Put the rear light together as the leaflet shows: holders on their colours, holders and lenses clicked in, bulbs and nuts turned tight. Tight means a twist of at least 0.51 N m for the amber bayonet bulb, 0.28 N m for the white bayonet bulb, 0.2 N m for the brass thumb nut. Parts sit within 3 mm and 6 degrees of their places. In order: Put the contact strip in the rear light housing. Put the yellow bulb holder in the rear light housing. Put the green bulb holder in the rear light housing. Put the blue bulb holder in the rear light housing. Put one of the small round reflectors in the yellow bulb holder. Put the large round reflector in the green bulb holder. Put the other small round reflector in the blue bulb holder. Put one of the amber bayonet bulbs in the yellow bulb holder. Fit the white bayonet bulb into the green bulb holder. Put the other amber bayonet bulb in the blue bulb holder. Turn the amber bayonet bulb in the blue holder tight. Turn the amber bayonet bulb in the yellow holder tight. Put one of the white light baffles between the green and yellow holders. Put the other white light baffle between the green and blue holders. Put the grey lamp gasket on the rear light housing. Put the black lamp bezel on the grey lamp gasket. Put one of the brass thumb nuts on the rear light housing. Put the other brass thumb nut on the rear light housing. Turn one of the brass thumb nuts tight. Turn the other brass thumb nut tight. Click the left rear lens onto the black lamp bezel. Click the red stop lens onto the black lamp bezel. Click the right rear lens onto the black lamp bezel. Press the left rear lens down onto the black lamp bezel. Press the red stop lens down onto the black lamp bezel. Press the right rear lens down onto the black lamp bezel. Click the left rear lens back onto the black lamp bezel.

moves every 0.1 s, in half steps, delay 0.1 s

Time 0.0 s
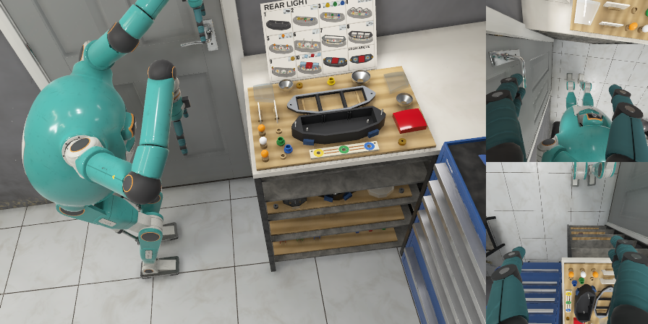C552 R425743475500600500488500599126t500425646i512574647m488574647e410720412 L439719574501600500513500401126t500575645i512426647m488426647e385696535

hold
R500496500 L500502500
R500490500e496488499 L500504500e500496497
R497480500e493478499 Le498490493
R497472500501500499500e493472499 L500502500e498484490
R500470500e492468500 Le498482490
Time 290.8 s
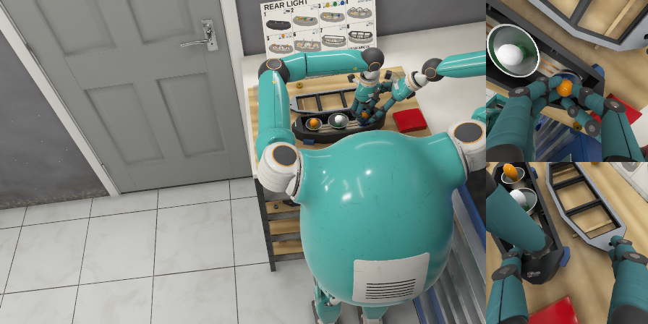C552 R582787527435574517528502596126t500421644i512574647m488574647e675710480 L571783516501600501582499557012t500514643i512485645m488485645e497720504

Rt500515505
Rt500515505 L497524503499502501500
Rt500515505
hold
Rt500515505
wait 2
R507516510t500515505
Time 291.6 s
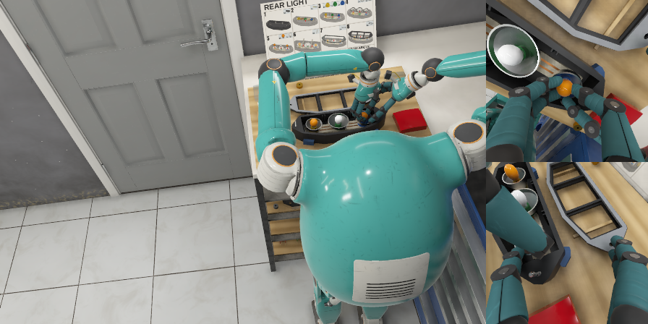C552 R582786527435574517528503596126t500424645i512574647m488574647e675710480 L571783516500600500582500557012t500514643i512486645m488485645e497720504

hold
R509516511
hold
Rt500516505
hold
L497524503500504500500
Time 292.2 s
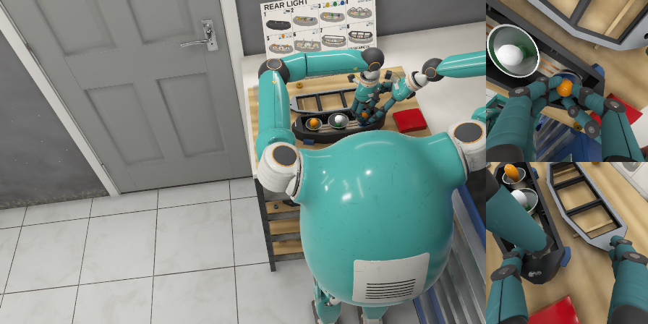C552 R582786527434574517528503596126t500424645i512574647m488574647e675710480 L571783516500600500582500557012t500514643i512486645m488485645e497720504

L497524503500514500500
L497524503499524501500
L497524503499530501500
L497524503500530500500
L497524503500530500500
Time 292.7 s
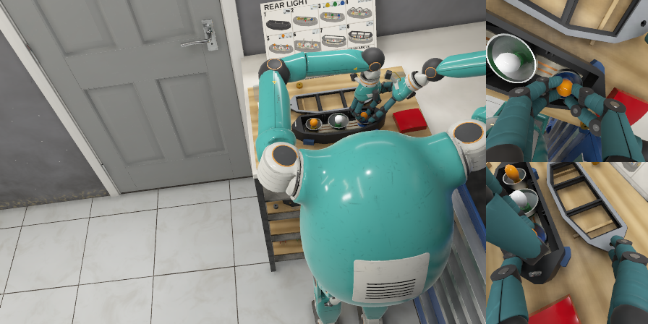C552 R582786527434573517528503596126t500425645i512574647m488574647e675710480 L571783516500600501590500543012t500514643i512485645m488485645e497720504

L497524503499532501500
L497524503499532501500
L496524504499530499500
L494524503499520499500
hold
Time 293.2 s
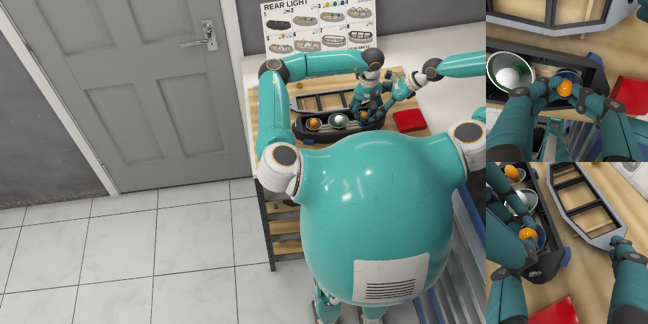C552 R582786527434573517528503596126t500425646i512574647m488574647e675710480 L571783516501600500598499520012t500514643i512486645m488485645e497721504

hold
hold
hold
hold
L497524503499514501500
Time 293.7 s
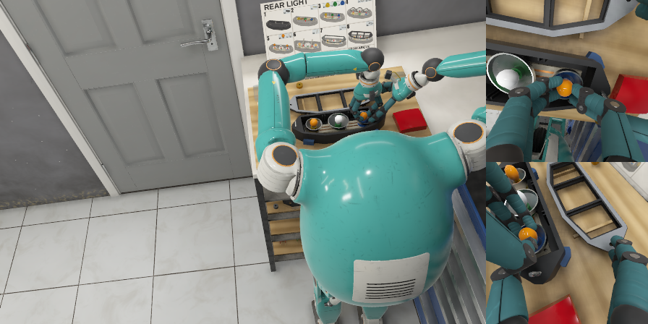C552 R582786527434573517528503596126t500425645i512574647m488574647e675710480 L571783516501600500598499519012t500514643i512486645m488485645e497721504

L497524503499526501500
L497524503500532500500
L497524503500532500500
L496524504500532500500
L497524503499530501500
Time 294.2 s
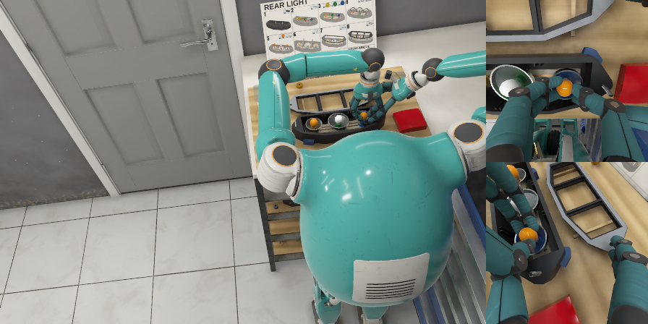C552 R582786527434573517528503596126t500425646i512574647m488574647e675710480 L571783516500600501600500498012t500514643i512486645m488485645e497721504

L497524503499520501500
hold
Rt500515505
hold
Rt500509503
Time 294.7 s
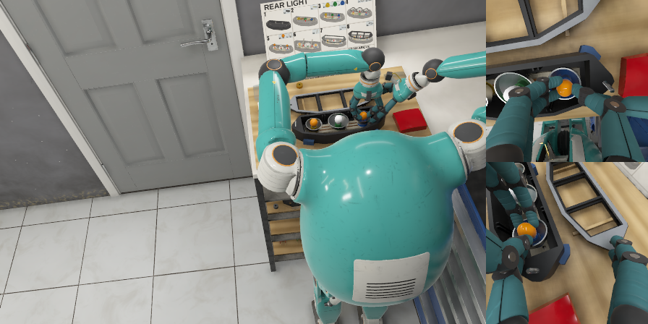C552 R583788527435574517527502596126t500429647i512574647m488574647e676710480 L571783516500600501599500488012t500514643i512486645m488485645e497721504

hold
Rt500508503
Rt500508503
Rt500507503
hold
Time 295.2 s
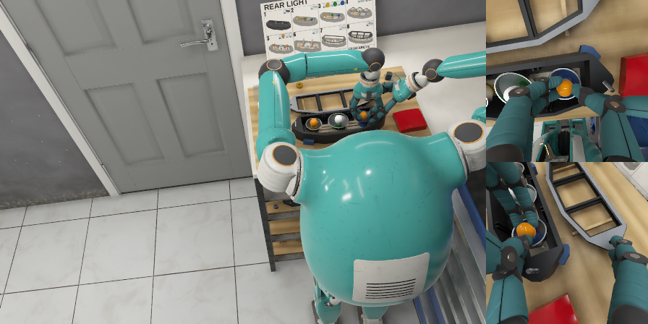C552 R583787527435574518527501596126t500427647i512574647m488574647e675710480 L571783516500600501599500487012t500514643i512486645m488485645e497721504

Rt500507503
Rt500507502
R500508508t500507502 Lt500478489i500517493m500520493
R500506506 Lt500492497i500506498m500507498
R499500501t500506502 L497522503t500501500i500499500m500499500
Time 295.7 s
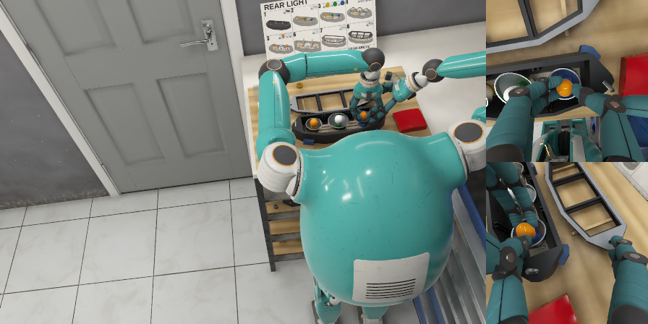C552 R583788527435574518528501596126t500427646i512574647m488574647e675710480 L571783516500600501599500487012t500514643i512485645m488484645e497721504

R499494501 L499512501t500502500i500498500m500498500
R500488503t500504501 L500500500t500503500i500497500m500497500
R502480504t500502501 L500498500t500503500i500497500m500497500
R506472503 Lt500503500m500498500
R513468501t500499500 Lt500503500
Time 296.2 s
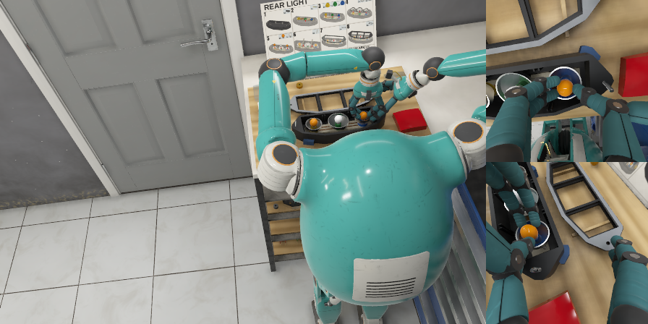C552 R584784527436574519528500596126t500430647i512574647m488574647e676708479 L570782516500600500599500487019t500517643i512482645m488481645e497720504

R518470501t500498499
R513482501t500497499 Lt500502500
Rt500497499 L500508497499500501500t500501501
R499498501t500498499 L499504499499494501500
Rt500498499 L500502500499484501500
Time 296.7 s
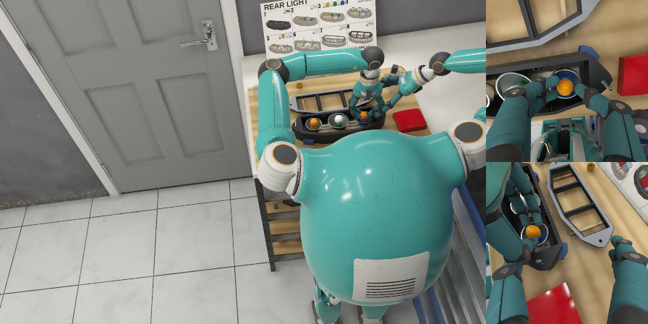C552 R587780527436574520528499596126t500426646i512574647m488574647e679707475 L571782516501600500599499488023t500521644i512481645m488480645e497720504

L501504499500464503500t500499500
L501504499500444503500t500499500
L500502500501428501500t500500501i500499501m500499501
R500504500 L499502501501420501500t500502501i500498501m500498501
L497502500500418500500t500503501i500497501
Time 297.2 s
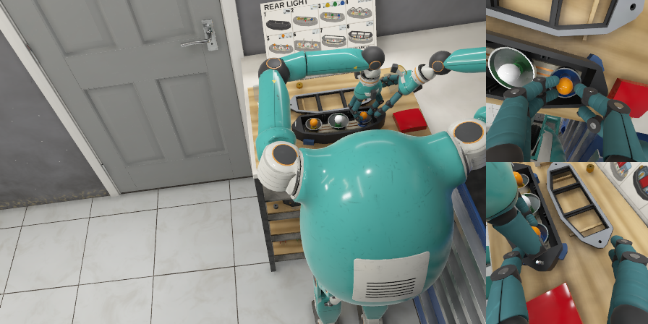C552 R586779527436574520528499596126t500425645i512574647m488574647e679706475 L571782516500600500593500535023t500520644i512480645m488479646e497720504

L499502499500420500500e500490500
L500502500499432501500t500502501m500499501
L500500500499452501500
L500502500500474500500t500501500m500499500
L500502500500492500500t500501500
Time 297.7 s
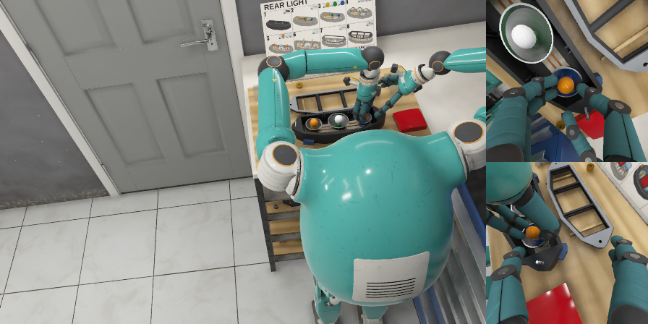C552 R586779527436574520528499596126t500425645i512574647m488574647e679707475 L570782516500600500557500582029t500523646i512478646m488478647e497718504

Li500499501
hold
L500502500500500500500
hold
Lt500496500i500505500m500504500
L499504501t500495500i500506500
L499506501503502500500t500495500i500506499m500504500
Lt500495500i500505499m500504500
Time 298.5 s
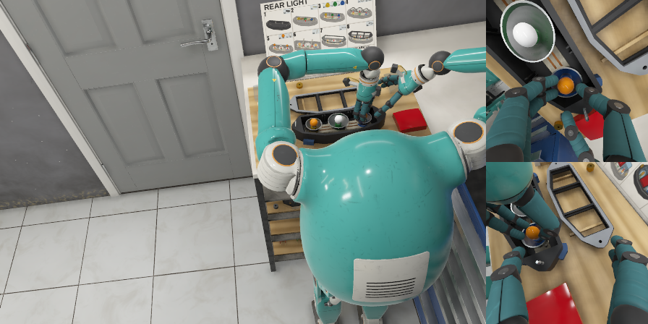C552 R586779527436574519528499596126t500425645i512574647m488574647e679707475 L570782516500600500556500583024t500521645i512480647m488480646e497718504

Lt500496500i500501500m500504500
Lt500497499i500503499m500502499
Lt500490496i500509497m500506498
Lt500485493i500513495m500511496
Lt500487494i500512496m500510497
Lt500487495i500512496
Lt500488495
hold
Li500511496m500508497
R500502500 Lt500486494i500513495m500510496
R490510502 L500502500t500479490i500518493m500516494
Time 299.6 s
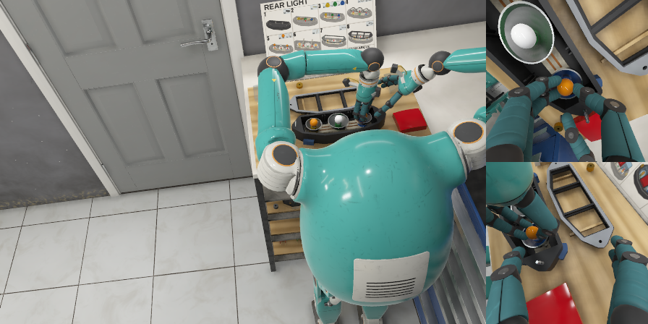C552 R586779527436574519528499596126t500425645i512574647m488574647e679707475 L570782516500600501556499583015t500516645i512484646m488484646e497718504

R482516502 L500506500t500478489i500519492m500516493
R482520505 L500508500m500516493
R486518506 L500510500t500477488i500520491m500518492
R493512504 L500512500t500474486i500523490m500520491
L499514501t500471484i500525489m500522490
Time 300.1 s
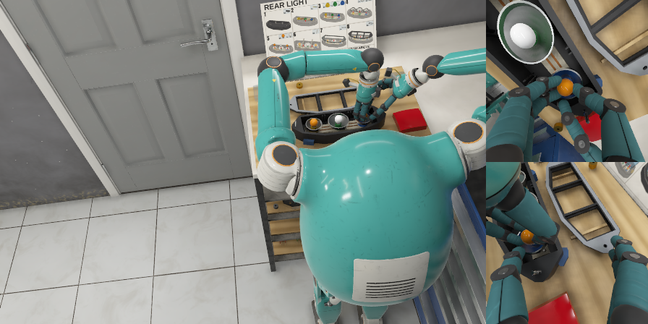C552 R583784528436574519528499596126t500425645i512574647m488574647e676708479 L570783516500600501556499583013t500515644i512484646m488485645e497718504

Lt500470483i500526488m500523490
hold
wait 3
R501496501
hold
hold
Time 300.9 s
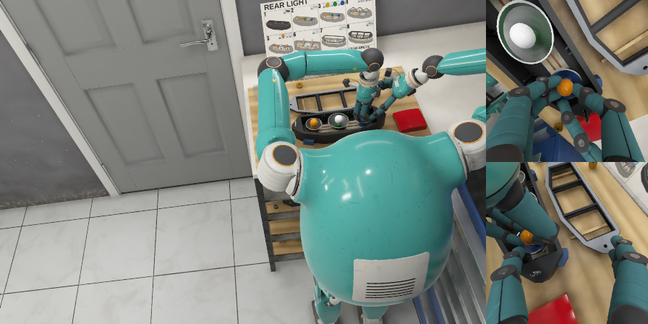C552 R583783528436574519528499596126t500425645i512574647m488574647e676708479 L570783516500600501556499583013t500515644i512484646m488485645e497718504

R500500503
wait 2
R500504503503502500500 L500516500
R502510504
R502510504 L499518501
R503510503e497498503 L499520501
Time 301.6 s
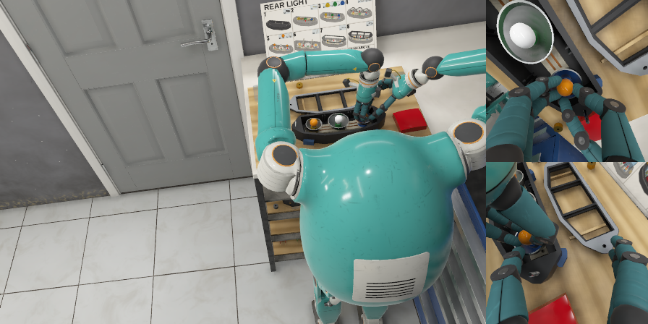C552 R583784528436574521529498596126t500425645i512574647m488574647e675708479 L570783516500600501556499583013t500515644i512484646m488485645e497718504

R501508501 L499522501
R501510501
R503512500t500502501 L499524501
R504512501
R504512501t500503502
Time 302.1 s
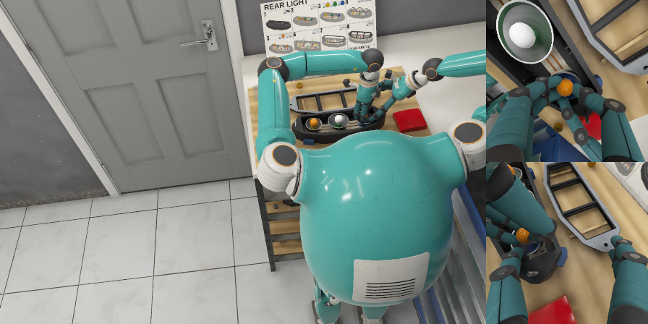C552 R583785528436574520529499596126t500423645i512574647m488574647e675708480 L570783516501600502556498583013t500514644i512484646m488485645e497718504

hold
Rt500504502
Rt500504502
Rt500504502
Rt500504502
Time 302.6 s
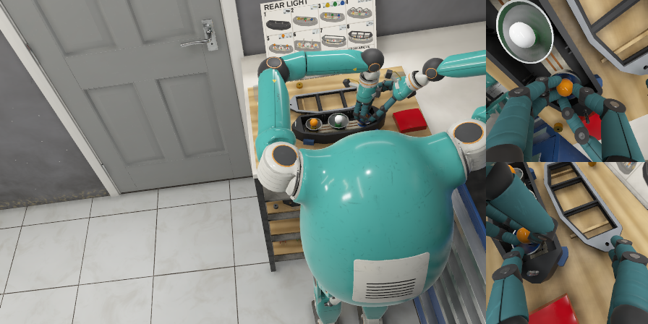C552 R583786528435574520529500596126t500424646i512574647m488574647e675709480 L570783516500600502556498583013t500514644i512484646m488485645e497718504

Rt500505501
hold
hold
R503508506 Lt500484493i500514496m500512496
R502504504 L499520501t500499500i500501500m500501500
R500502506 L499512501t500502500i500499500m500499500
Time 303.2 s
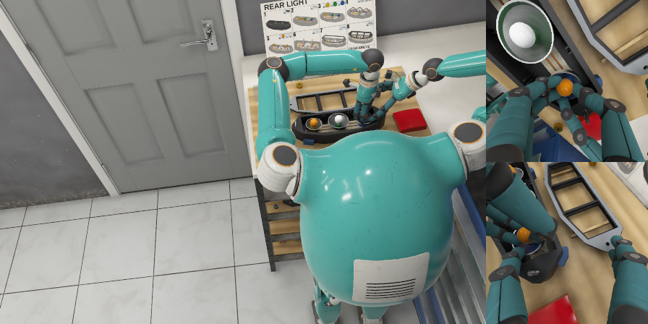C552 R583786528435574519529500596126t500424645i512574647m488574647e675709480 L570783516500600502556498583014t500515644i512484646m488484645e497718504

R500500506t500504502 L500502500497500500500i500499500m500499500
L500500500
hold
hold
Rt500504502
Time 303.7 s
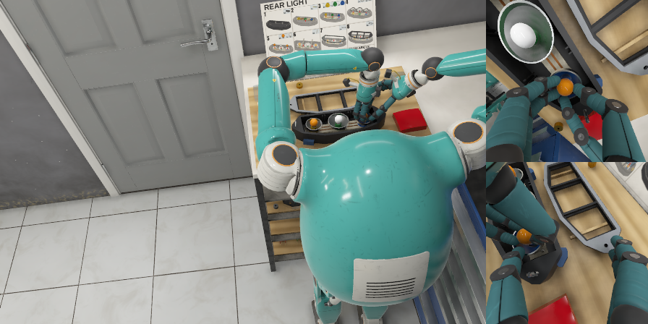C552 R583785528436574520529499596126t500425645i512574647m488574647e675708480 L570783516500600500556499583018t500517644i512482646m488483646e497718504

Rt500504502
L501502501
L501498501499498501500
L500496503499496501500t500499500
L500494503500494500500
L500492503
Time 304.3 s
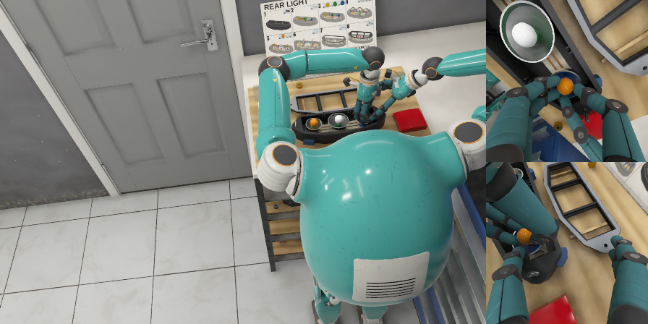C552 R583785528436574520529499596126t500425646i512574647m488574647e675708480 L570782516500600500555500583018t500517644i512482646m488482646e497718504

hold
hold
L499502501499498499500
hold
Rt500504501 L500502500500500500500
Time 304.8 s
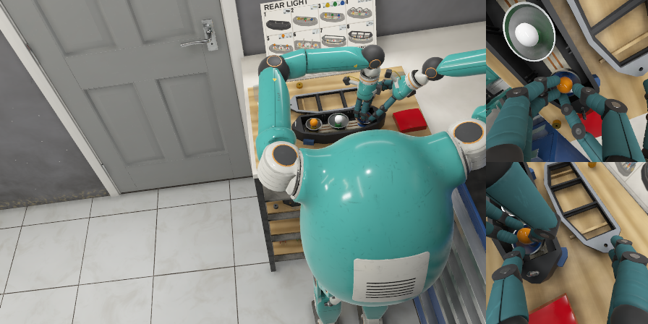C552 R583785528436574520529499596126t500425646i512574647m488574647e675708480 L570781516500600500553500585017t500516644i512482646m488482646e497717504

hold
hold
hold
hold
L500504503
hold
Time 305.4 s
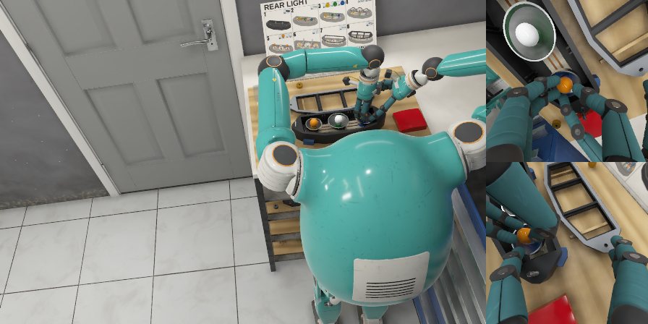C552 R583785528436574520529499596126t500425645i512574647m488574647e675708480 L570781516500600500553500585017t500516644i512482646m488482646e497717504

hold
Rt500504502 L500502500
hold
Lt500498502i500499501m500498501
hold
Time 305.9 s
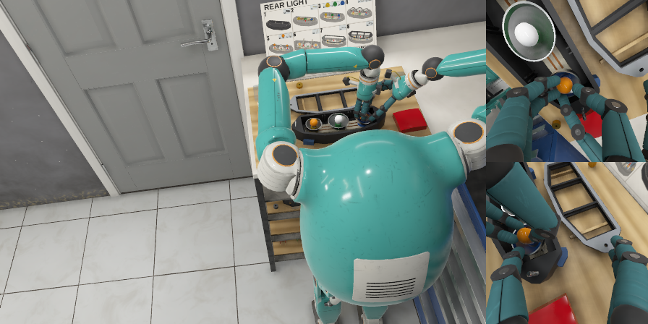C552 R583785528436574520529499596126t500424645i512574647m488574647e675708480 L570781516500600500553500585017t500516644i512482646m488482646e497717504

Lt500497501
Lt500499500i500501500m500501500
Lt500488494i500511496m500510497
Rt500505502 Lt500476487i500520492m500520493
Lt500469480i500526488m500525488
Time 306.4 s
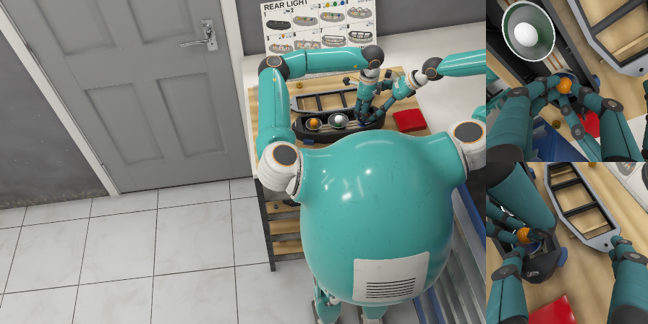C552 R583785528436574520529499596126t500424645i512574647m488574647e675708480 L570781516500600500553500585013t500513645i512483646m488483646e497717504

Lm500523489
Li500526488m500524489
Lt500471482
hold
L500502503
L500504503
L499506501
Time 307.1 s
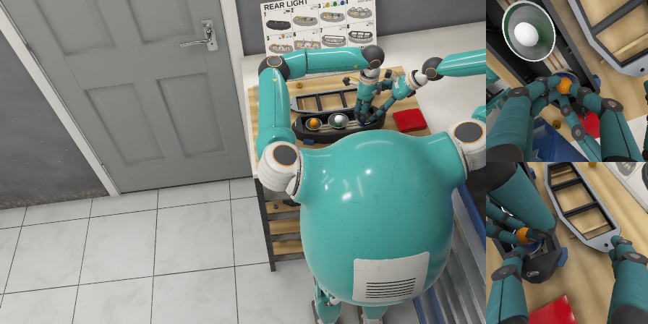C552 R583785528436574520529499596126t500425646i512574647m488574647e675708480 L570781516500600500553500585011t500511644i512483646m488484646e497718504

L499508501
L500510503
L500512503
L499514501
L499516501
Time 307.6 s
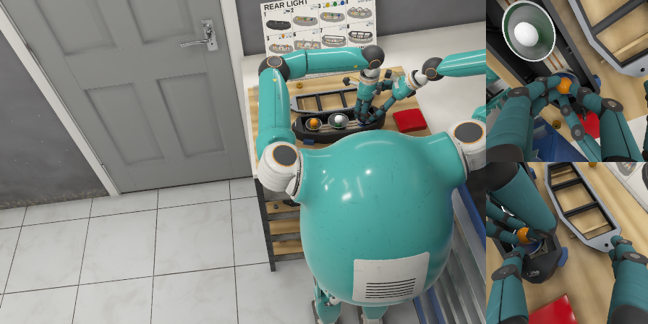C552 R583785528436574520529499596126t500425646i512574647m488574647e675708480 L570781516500600500553500585011t500511644i512483646m488484646e497718504

L500518503
L500520503t500472483m500525488
L499522501
hold
hold
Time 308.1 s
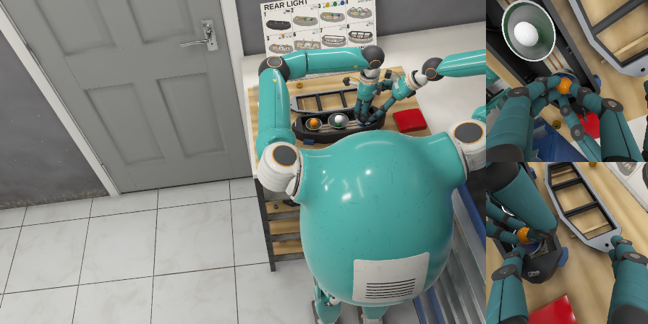C552 R583785528436574520529499596126t500425646i512574647m488574647e675708480 L570781516500600500553500585011t500511644i512483646m488484646e497718504

R503504506 L500524503
R503506506t500505501 L499526501
R503508506
R503510506
hold
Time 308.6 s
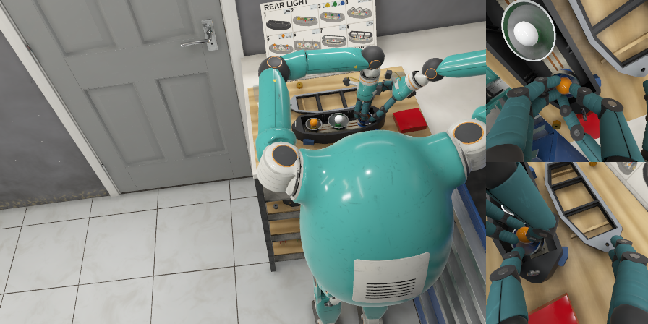C552 R583786528436574520529499596126t500424645i512574647m488574647e675709480 L571781516500600500553500585011t500511644i512483646m488484646e497718504

hold
Rt500507503
R503506506
hold
Rt500507503
hold
Rt500507503
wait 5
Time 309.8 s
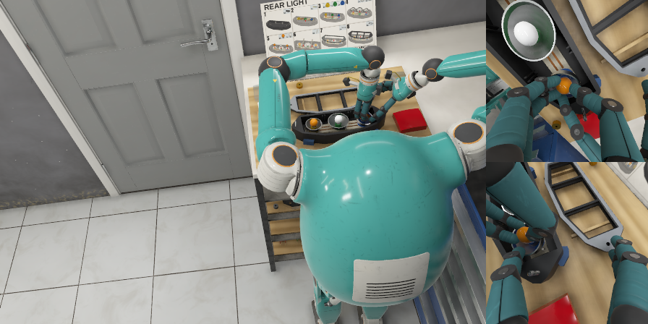C552 R583786528435574520529500596126t500425645i512574647m488574647e675709480 L571781516500600500553500585011t500511644i512483646m488484646e497718504

hold
R503506506 Lt500483492i500515495m500514495
R502504507 L499524501t500498500i500502500m500501500
R502504507 L499512501t500501500i500499500m500499500
L500500500
L500500500
L500500500i500501500m500501500
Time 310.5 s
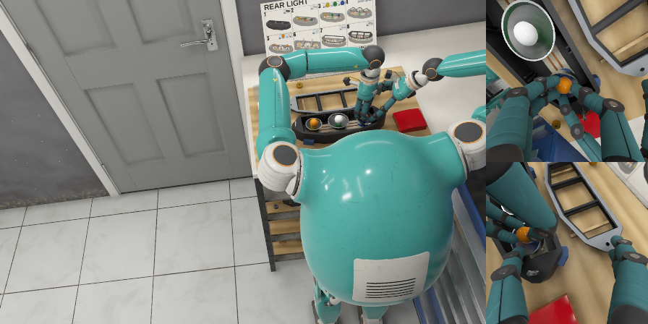C552 R583786528436574519529500596126t500425645i512574647m488574647e675709480 L571781516500600500553500585015t500513644i512481646m488482646e497718504

Lt500498499
hold
L499500501500496500500m500502500
L499498501500492500500t500497499
L499496501500490500500i500502500m500502499
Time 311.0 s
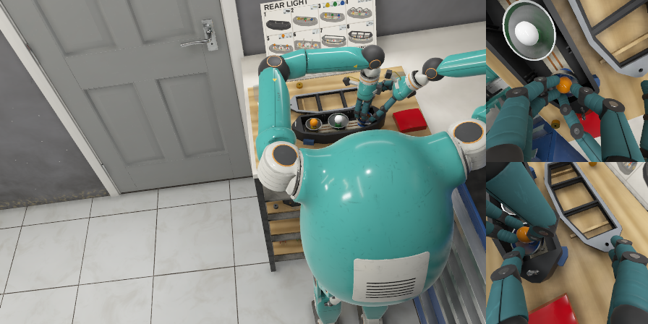C552 R583786528436574520529499596126t500425645i512574647m488574647e675708480 L571781516500600500551500586015t500513644i512481646m488482646e497717504

L500496503500492500500
Lt500497499m500502499
L499502501499498499500
hold
hold
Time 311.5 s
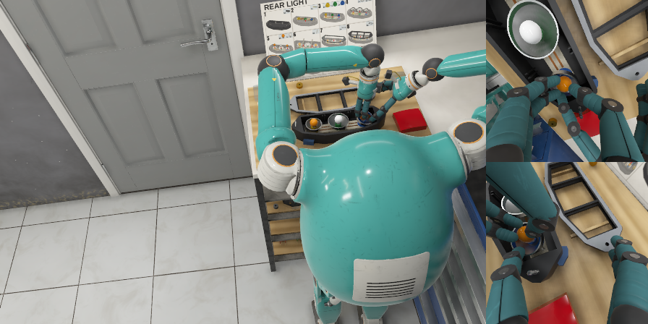C552 R583786528436574520528499596126t500425645i512574647m488574647e675708480 L570780517501600500547499588011t500511643i512482646m488483646e497717504

Lt500499500
hold
Li500505499m500503500
L500504500i500504499
hold
L501506501t500498499
hold
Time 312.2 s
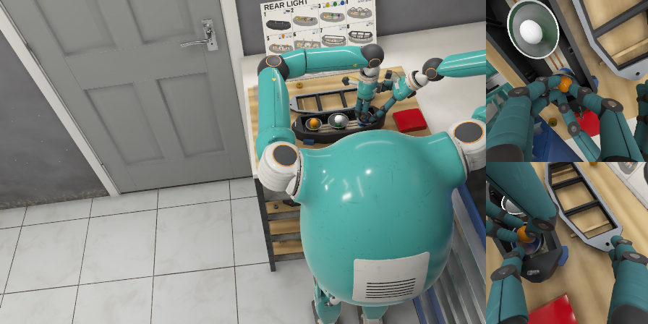C552 R583786528436574519528499596126t500425645i512574647m488574647e675709480 L570780516501600500547499588010t500511644i512483646m488484646e497717504

Lt500498500
Rt500507503 L499506501i500503499
L499508501
L499510501
L499512501
L499514501
L499516501
L500518500
L500520500
L499520501499500501500
L499522501
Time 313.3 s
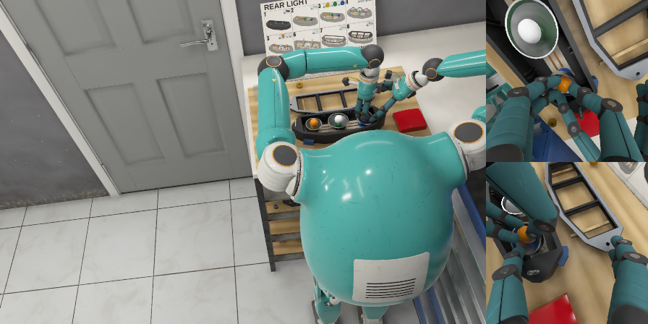C552 R583786528436574519528500596126t500425646i512574647m488574647e675709480 L571780517501600500547499588010t500510644i512483646m488484646e497717504

hold
L497522500t500497500i500506499m500504499
hold
Lt500495498i500507498m500506498
Rt500506502
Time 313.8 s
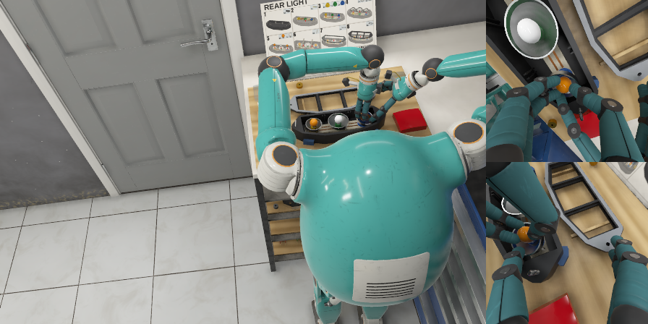C552 R583786528436574519528500596126t500425646i512574647m488574647e675709480 L571781516501600500547500588012t500511644i512482646m488484646e497718504

Lt500493497i500509498m500507498
R503506506 L499520501
R503508506 L499522501t500491497i500510498m500508498
R503512506
R503514506 Lt500489496i500511497m500509497
hold
Lt500488495i500512497m500511497
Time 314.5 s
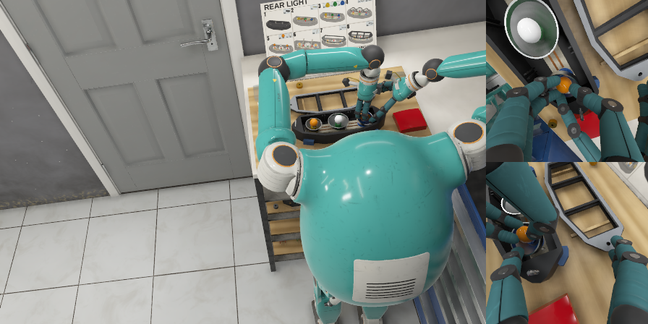C552 R583786528435574519529500596126t500424645i512574647m488574647e675709480 L571781516500600500547500588011t500511644i512482645m488484646e497718504

hold
Lt500487494i500514496m500512496
R503510506
R502506504t500508503 Lt500485493i500515495m500513495
R502502504
R500500503 Lt500484493i500516495m500514495
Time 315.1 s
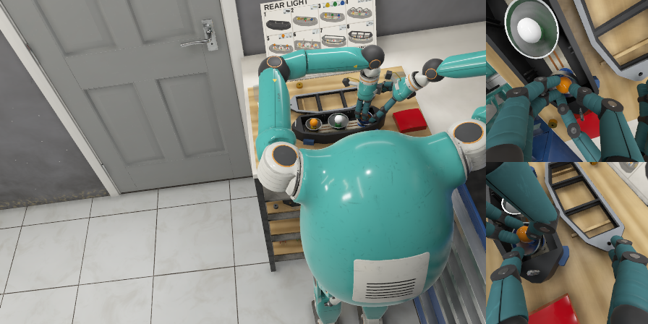C552 R583786527435574519529501596126t500424645i512574647m488574647e675709480 L571781516500600500547500588011t500511643i512482645m488484646e497718504

R500498503 Lt500483492i500517495m500515495
R502494504
R503492506t500505502 Lt500481491i500518494m500516494
R507492504
R511494502t500501501 Lt500480490i500519493m500517493
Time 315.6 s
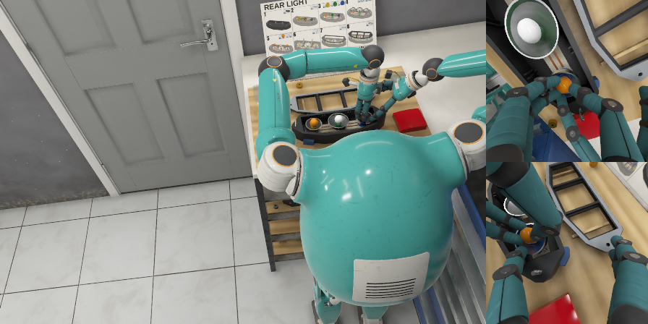C552 R583785527436574520529499596126t500429647i512574647m488574647e676708479 L571781516500600500547500588011t500511643i512482646m488484646e497718504

R507496501t500497499
Rt500495498 Lt500479489i500521493m500519493
hold
Rt500497499 Lt500477488i500522492m500520492
hold
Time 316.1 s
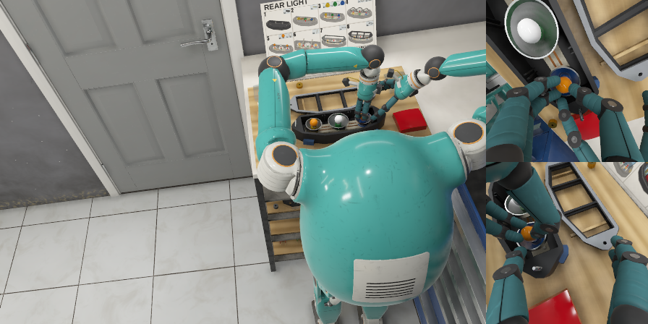C552 R584783527436574521529498596126t500426646i512574647m488574647e677707478 L571781516500600500547500588011t500511643i512482646m488484646e497718504

Lt500476486i500523491m500521491
hold
Lt500475485i500524490m500522490
hold
Lt500474484i500525489m500523489
R500504503
Lt500473483i500527489m500525489
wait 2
R499504501
R496508502500502500500
